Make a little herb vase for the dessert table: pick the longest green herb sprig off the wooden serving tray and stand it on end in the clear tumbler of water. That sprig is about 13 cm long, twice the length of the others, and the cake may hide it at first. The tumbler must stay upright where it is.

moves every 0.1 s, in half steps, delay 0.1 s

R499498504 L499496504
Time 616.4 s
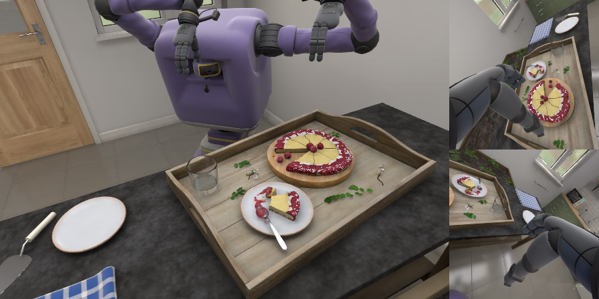C534 R467561464501600500463500407083t517489604i526592607m507592607e401518504 L559553441500600500537499593083t517511604i526408607m507408607e612560493

hold
L500498502
L500498500
L500498498500498502500
L501500496500496502500
L503500497502496502500
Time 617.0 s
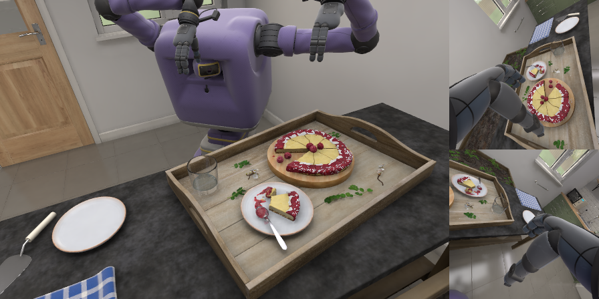C534 R467561464501600500463500407083t517489604i526592607m507592607e401518504 L560553440500600500536500593083t517511604i526408607m507408607e613560493

L503500495501496504500
L506500493501496504500
L506502491501494504500e499508496
Re501506496 L507504489501494504500e497510493
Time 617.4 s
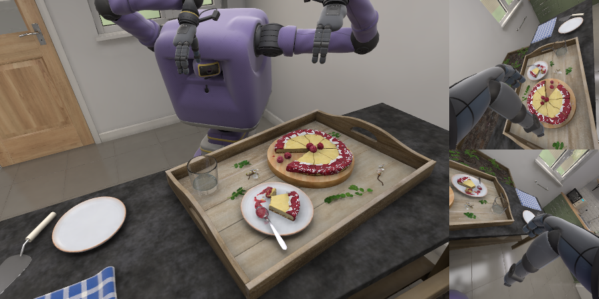C534 R467561464501600500463500407083t517489604i526592607m507592607e401518504 L561554438497600501533500594083t517511604i526408607m507408607e613561493

L507504487503494507500e499508494
L507502487503492507500e500506500
Re501504496 L507508485503492507500e498510498
R498496502 L508508483501492506500e497510497
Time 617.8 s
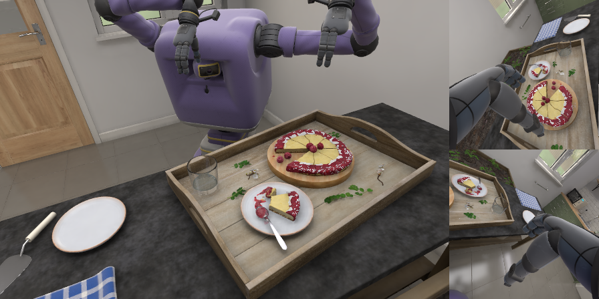C534 R467561464501600500463500407083t517489604i526592607m507592607e401519504 L563556434491600504527499596083t517511604i526408607m507408607e612563493

L508508483501492506500e497510497
Re500496502 L508512481503492507500e500512492
L509512479504490509500e495512493
L509514479504490509500e497510495
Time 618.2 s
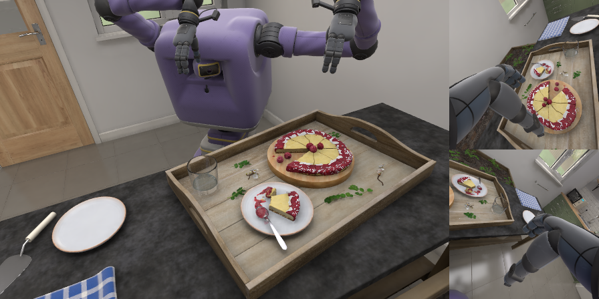C534 R467561464501600500463500407083t517489604i526592607m507592607e401518504 L565559429485599505521498598083t517511604i526408607m507408607e612566492

L507516477505490507500e497512495
L506516475503490507500e496512491
L506516475502490509500e495514493
L506522475504492509500e494514490
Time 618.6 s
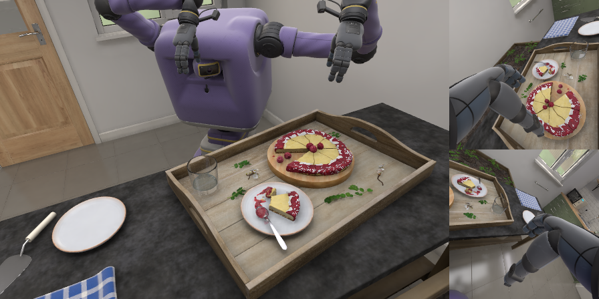C534 R467561464501600500463500407083t517489604i526592607m507592607e401518504 L566563424480598506514497599083t517511604i526408607m507408607e611569490

L504520472505492507500e493510486
L502524472505490507500e493514486
L500524471505490507500e493510486
L498524471505492505500e491510484
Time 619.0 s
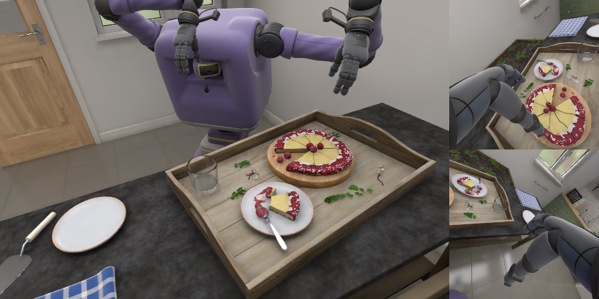C534 R467561464501600500463500407083t517489604i526592607m507592607e401518504 L567569417473596508508493599083t517511604i526408607m507408607e610572488

R499498504 L496524470503492505500e489514483
L494524470503492505500e489512483
L492526472505492505500e490506481
L490528469505492503500e488506479
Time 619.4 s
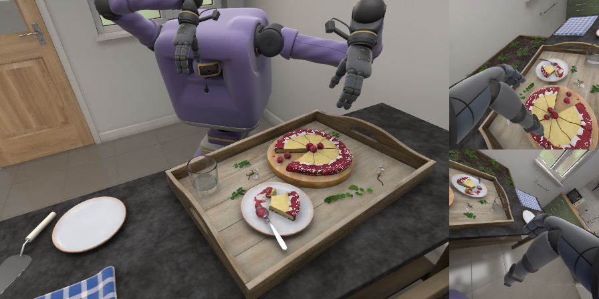C534 R467561464501600500463500407083t517489604i526592607m507592607e401518504 L566575411469595510503490599083t517511604i526408607m507408607e607574484

L490526469504492501500e488508481
L488524471502494500500e486504479
L486524470502494500500e486504479
L486522472502494500500e486504479
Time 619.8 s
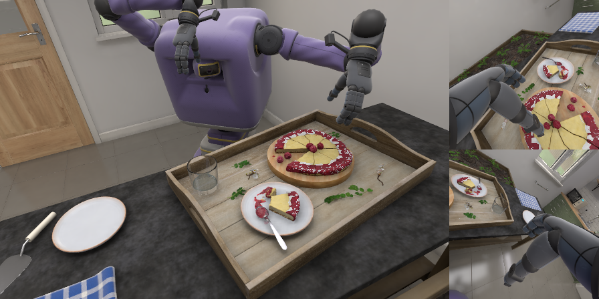C534 R467561464501600500463500407083t517489604i526592607m507592607e401518504 L563582402467594512497486599083t517511604i526408607m507408607e604575479

L486522472502494498500e485500476
L484520472503494497500e485498476
L486518472501494496500e483496474
L485516474501496496500e483498476
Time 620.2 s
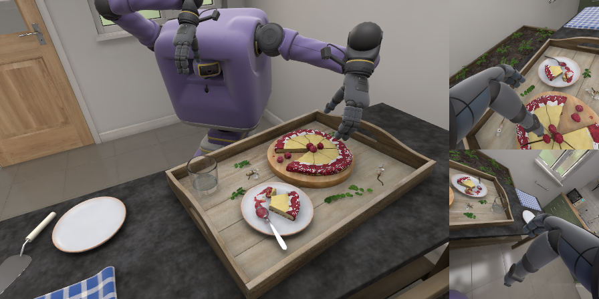C534 R467561464501600500463500407083t517489604i526592607m507592607e401518504 L560588395469594513493484598083t517511604i526408607m507408607e602575475

L485514474499496496500e483496476
L487512475499496494500e483494476
L489510475500496492500e482496478
L489508475498496491500e482492478
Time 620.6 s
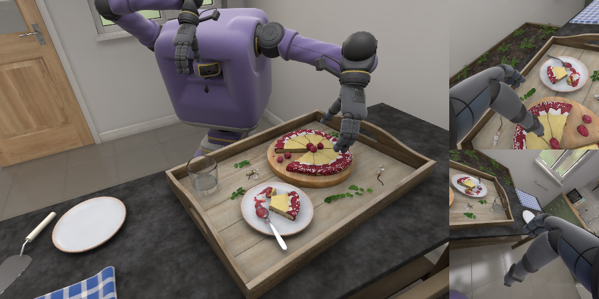C534 R467561464501600500463500407083t517489604i526592607m507592607e401518504 L557591389473596512489484598083t517511604i526408607m507408607e598573470

L491506477498494491500e486486480
L494502480498494491500e486488480
L497500479498496491500e485488482
L497500479498496491500e484490482
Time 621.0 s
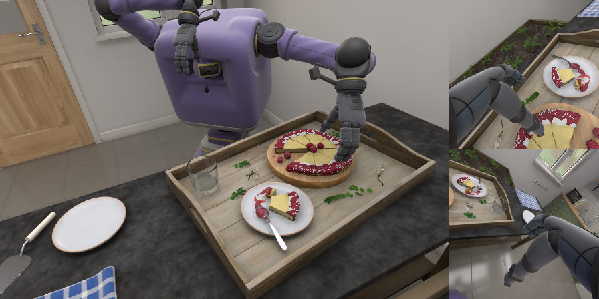C534 R467561464501600500463500407083t517489604i526592607m507592607e401518504 L556593384478597510485486598083t517511604i526408607m507408607e596570466

L500498482496496491500e487488485
L502498484496496491500e489484485
L503494484496494491500e489486487
L503492484496496491500e489486487
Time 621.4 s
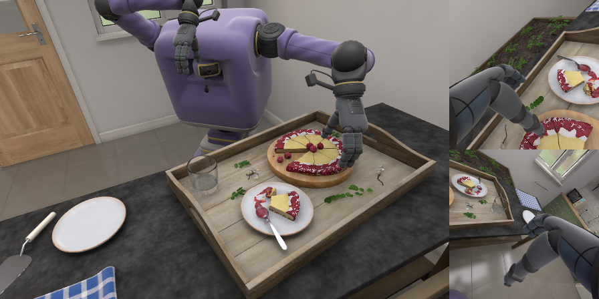C534 R467561464501600500463500407083t517489604i526592607m507592607e401518504 L556593379486599507481490598083t517511604i526408607m507408607e594567464

L505492487496496491500e489486487
L507492487496496491500e490488490
L507492489496496491500e490488490
L507492489495496493500e490488490
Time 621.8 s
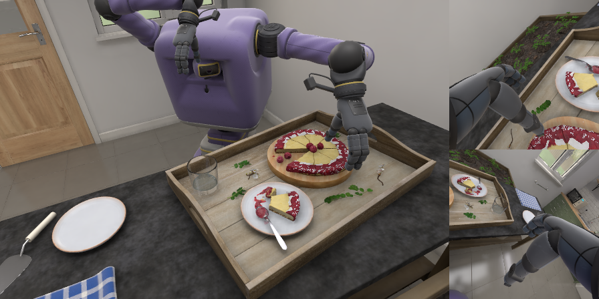C534 R467561464501600500463500407083t517489604i526592607m507592607e401518504 L558592375492600504478494597083t517511604i526408607m507408607e592564462

L506490491495496493500e492488492
L508490493497496493500e492490492
L507492495497498493500e493490492
L505492495497498495500
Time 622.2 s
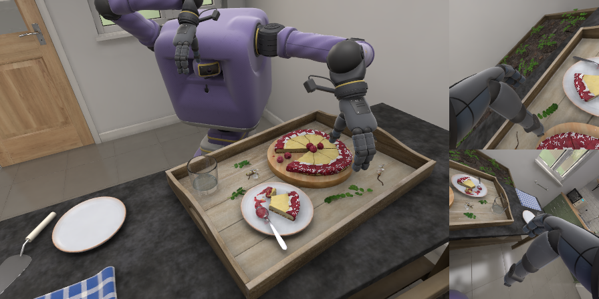C534 R467561464501600500463500407083t517489604i526592607m507592607e401518504 L560591373497600502475497597083t517511604i526408607m507408607e591561461

L505490497497498497500
L504492499498498498500
L504494499498498498500
hold
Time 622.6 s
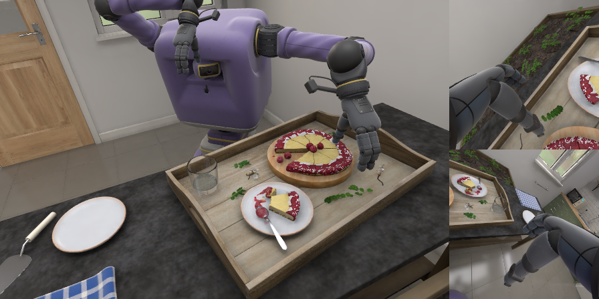C534 R467561464501600500463500407083t517489604i526592607m507592607e401518504 L561590372499600500474499597083t517511604i526408607m507408607e591561461

hold
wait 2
L499494504
L497492505
hold
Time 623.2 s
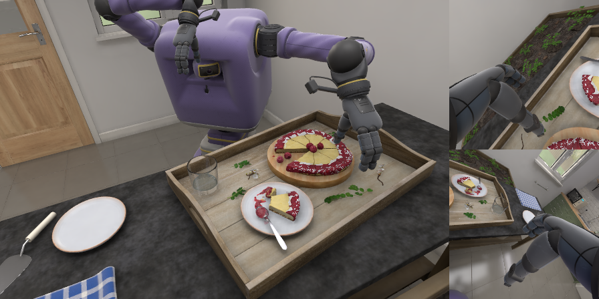C534 R467561464501600500463500407083t517489604i526592607m507592607e401518504 L561589372499600500474500596083t517511604i526408607m507408607e591561461

hold
L499496504
hold
Lt500498501i500502500m500502500
L500500502t500489501i500512500m500512500
L500508502
L499522504t500486501i500512500m500512500
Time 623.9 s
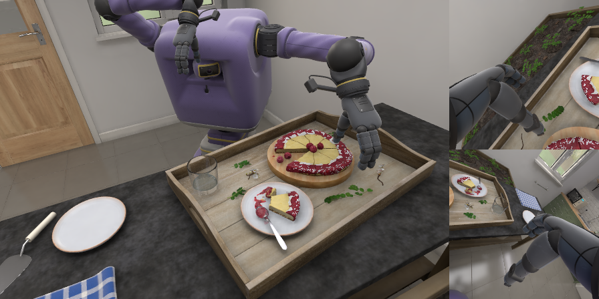C534 R467561464501600500463500407083t517489604i526592607m507592607e401518504 L561590372499600500474500596070t517503606i526417607m507417607e591561461

L499534504t500488500i500511500m500511500e502506502
L500548502t500488500i500512500m500512500e500508500
L500558502t500489500i500512500m500512500
L500558502t500494500i500504500m500502500
